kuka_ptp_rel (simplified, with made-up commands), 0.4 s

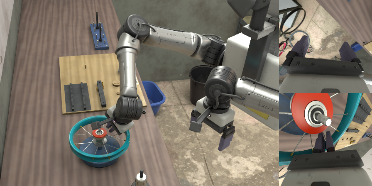R joints 114 26 -127 92 -85 93 55, 561 -239 934, -1 -53 -85, 6 -85 53, 8. L joints 122 32 -98 94 118 -98 62, 500 136 1140, 0 0 -100, 0 -100 0, 94. Torso joints 222. Base. Camera 1157 561 1830, -54 -60 -60, -77 64 5

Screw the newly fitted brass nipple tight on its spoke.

R: PTP_REL {A1 0.12, A2 -1.68, A3 -1.28, A4 -0.54, A5 -0.39, A6 1.00, A7 1.43}
R: GRIP(0.4)
L: PTP_REL {A1 -0.06, A2 0.11, A3 -0.06, A4 0.10, A5 -0.11, A6 0.04, A7 -0.05}
SET_torso({t1 1.2})
